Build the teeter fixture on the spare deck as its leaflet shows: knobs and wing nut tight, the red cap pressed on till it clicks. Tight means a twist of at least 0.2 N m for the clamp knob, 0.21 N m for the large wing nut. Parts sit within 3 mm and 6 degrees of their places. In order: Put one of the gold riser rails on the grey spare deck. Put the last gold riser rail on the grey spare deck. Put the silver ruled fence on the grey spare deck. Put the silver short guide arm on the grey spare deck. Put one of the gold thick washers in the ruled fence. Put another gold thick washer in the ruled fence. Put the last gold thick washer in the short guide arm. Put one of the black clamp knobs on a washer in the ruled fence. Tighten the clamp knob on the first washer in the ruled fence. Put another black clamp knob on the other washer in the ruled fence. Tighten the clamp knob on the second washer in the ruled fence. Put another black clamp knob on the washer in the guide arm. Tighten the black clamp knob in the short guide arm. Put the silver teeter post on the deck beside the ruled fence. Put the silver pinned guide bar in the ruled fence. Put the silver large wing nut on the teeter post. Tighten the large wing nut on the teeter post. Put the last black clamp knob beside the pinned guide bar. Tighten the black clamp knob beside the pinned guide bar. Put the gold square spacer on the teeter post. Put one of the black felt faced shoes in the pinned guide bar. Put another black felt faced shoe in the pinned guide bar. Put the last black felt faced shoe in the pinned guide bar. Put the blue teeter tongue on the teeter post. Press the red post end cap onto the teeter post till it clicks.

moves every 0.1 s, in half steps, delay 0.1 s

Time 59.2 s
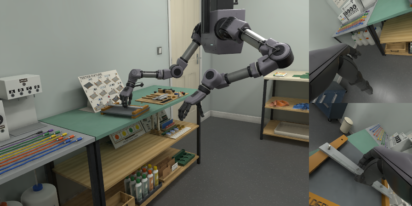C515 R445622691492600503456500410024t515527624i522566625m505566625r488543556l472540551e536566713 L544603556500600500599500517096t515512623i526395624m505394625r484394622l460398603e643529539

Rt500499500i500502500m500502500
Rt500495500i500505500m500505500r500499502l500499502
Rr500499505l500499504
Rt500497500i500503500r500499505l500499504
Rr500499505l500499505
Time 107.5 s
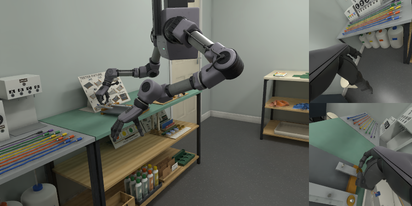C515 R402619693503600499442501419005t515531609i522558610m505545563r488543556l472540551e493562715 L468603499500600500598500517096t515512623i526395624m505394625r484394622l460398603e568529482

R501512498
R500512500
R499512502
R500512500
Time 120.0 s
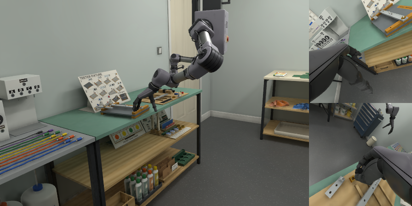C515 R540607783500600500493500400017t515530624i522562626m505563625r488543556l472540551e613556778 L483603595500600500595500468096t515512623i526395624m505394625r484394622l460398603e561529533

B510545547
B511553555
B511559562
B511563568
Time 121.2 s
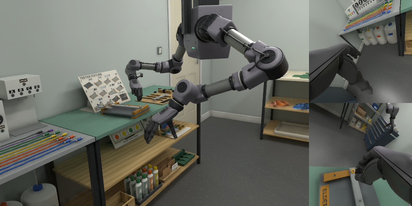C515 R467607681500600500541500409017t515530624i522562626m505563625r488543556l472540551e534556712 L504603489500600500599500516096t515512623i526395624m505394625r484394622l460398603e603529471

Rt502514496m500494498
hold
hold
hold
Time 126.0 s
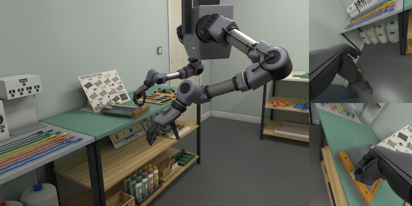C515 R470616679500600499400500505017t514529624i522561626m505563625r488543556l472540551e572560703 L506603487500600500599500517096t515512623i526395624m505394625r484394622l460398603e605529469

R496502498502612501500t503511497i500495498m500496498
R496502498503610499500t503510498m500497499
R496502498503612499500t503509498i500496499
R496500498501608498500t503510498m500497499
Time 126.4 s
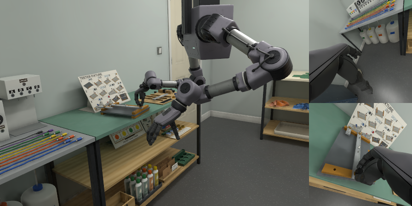C515 R469616679500600499436500577018t514529624i522561625m505563625r488543556l472540551e568578669 L506603487500600500599500517096t515512623i526395624m505394625r484394622l460398603e605529469

R496500498501592498500t503511497
R496500498501568498500t503510498
R498500499501534498500
R498500499501512498500
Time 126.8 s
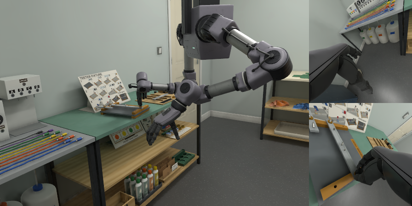C515 R469616679499600499489500599018t515530624i522562626m505564625r488543556l472540551e553582655 L506603487500600500599500517096t515512623i526395624m505394625r484394622l460398603e605529469

Rt502508498
Ri500496499r500500501
Rt501505499i500498499m500498499
R499500497500498500500t500501500i500499500m500499500r500499500
R501500498t501500500i500501500m500501500r500500499
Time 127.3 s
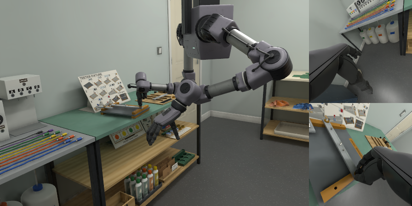C515 R469616679500600500492500600019t515529625i522562625m505564625r488543556l472540551e552582655 L506603487500600500599500517096t515512623i526395624m505394625r484394622l460398603e605529469

R500500500501496498500t500499500
R500502500501486498500i500501500m500501500
R501502498500458500500t500499500i500501500m500501500
R501500498500430500500t500496500i500504500m500504500
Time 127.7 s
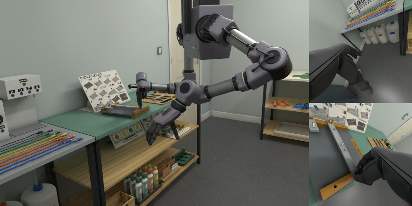C515 R469616679500600500482500598021t515528625i522563626m505565625r488543555l472540551e553582655 L506603486500600500599500517096t515512623i526395624m505394625r484394622l460398603e605529469

R503500499500406500500
R503500499500392500500t500498500i500505500r500499504l500499503
R504500500499390502500m500501500r500499505l500499504
R503498499497390501500r500500506l500499505
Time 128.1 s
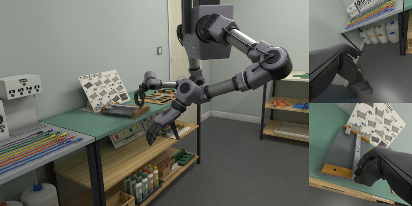C515 R469617679501600501422500563029t515524625i522568626m505569625r488542557l472539552e567578667 L506603486500600500599500517096t515512623i526395624m505394625r484394622l460398603e605529469

R503498499498390499500m500499500r500499506l500499505
R502498501497388501500r500499505l500499504
R502498501497386501500r500498504l500499503
R502498501498392499500i500499500l500499502
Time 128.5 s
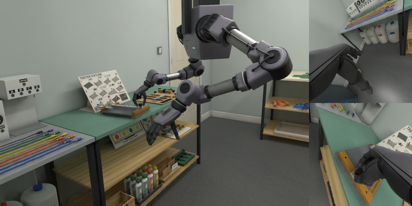C515 R470617679500600501401500485029t515525625i522569626m505568625r489541564l473538558e572561701 L506603487500600500599500517096t515512623i526395624m505394625r484394622l460398603e605529469

R502500501498400499500
R501500503498408499500
R500500504498410499500
R498498504498408499500
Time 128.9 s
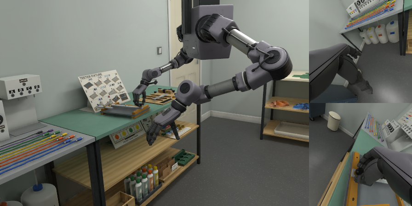C515 R470617679500600502436501423028t515525625i522568626m505568625r489540566l473537559e558540723 L506603487500600500599500517096t515512623i526395624m505394625r484394622l460398603e605529469

R499496502496402498500
R500496500497396497500
R501498498499396497500
R499498497499410497500
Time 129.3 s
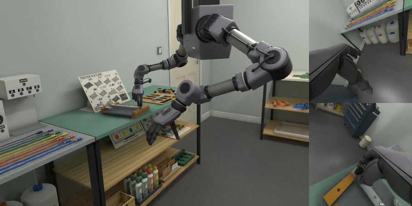C515 R470616680499600500504500400028t515525625i522568626m505568625r489540566l473537559e545546719 L506603487500600500599500517096t515512623i526395624m505394625r484394622l460398603e605529469

R500498500499434497500
R499500502501466498500
hold
hold
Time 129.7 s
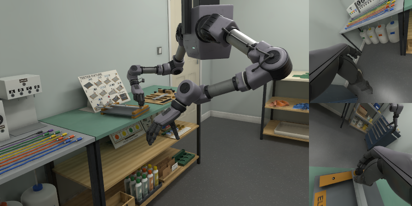C515 R470616679499600500542500409028t515525625i522568626m505568625r489540566l473537559e536558708 L506603486500600500599500517096t515512623i526395624m505394625r484394622l460398603e605529469

R500498500
Rt500504500i500496500m500497500
Rt500507500i499494500m500495500
R500500500500502500500m500495500
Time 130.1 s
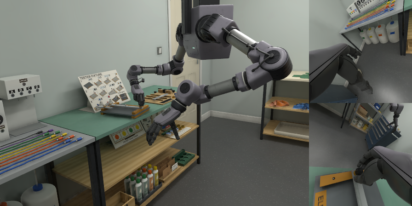C515 R470616679500600500542500409025t515526625i522566626m505567625r489540566l473537559e536558708 L506603487500600500599500517096t515512623i526395624m505394625r484394622l460398603e605529469

R500500500500506500500t501504499i500498499m500499500
R500500500500518500500t501508498i500496499m500498499r500500499l500500499
R501502498500546500500t501511496i500495498m500497498r500500497l500500497
R503502499500574500500m500496498
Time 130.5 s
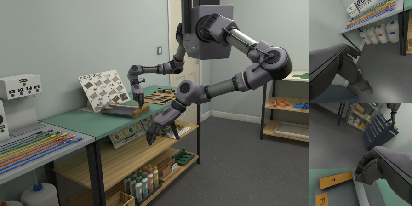C515 R470616679500600500531500405019t515529625i522563626m505564625r489540565l473537559e537557709 L506603486500600500599500517096t515512623i526395624m505394625r484394622l460398603e605529469

R503500499500594500500t501511496i500494498m500496498r500500497
R501500498499604502500t502512497m500495498r500500497l500500498
R501500498499604502500m500494498l500500498
R499500497499596502500i499494498r500500497l500500498
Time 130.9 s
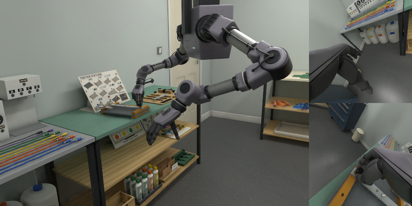C515 R470617679501600501463501407018t514531624i522563625m505565625r489540561l473537556e548542722 L506603487500600500599500517096t515512623i526395624m505394625r484394622l460398603e605529469

R497500497499592502500r500501497l500501498
R499500497498592504500
R497500497500598504500t502512496r500501498l500501498
R496500498501606503500
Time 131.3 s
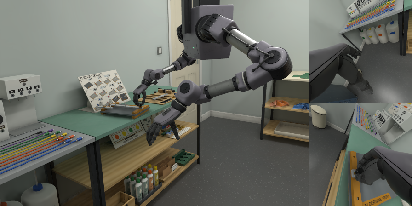C515 R470616679501600500413501451018t514531624i522563625m505564625r488541558l473538553e562543720 L506603487500600500599500517096t515512623i526395624m505394625r484394622l460398603e605529469

R496500498502612501500r500501498l500501498
R496500500502612501500
R496500500502612501500
R496500500503612499500
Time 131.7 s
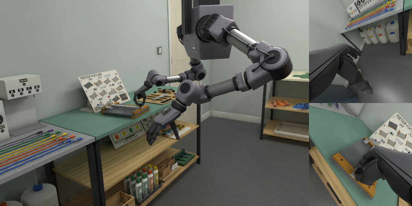C515 R470617679500600499405500532018t514530624i522562625m505563625r488542556l472539551e574567692 L506603486500600500599500517096t515512623i526395624m505394625r484394622l460398603e605529469

R497500501503612499500
R497500501503612499500
R497500501503602497500
R497498501503586497500
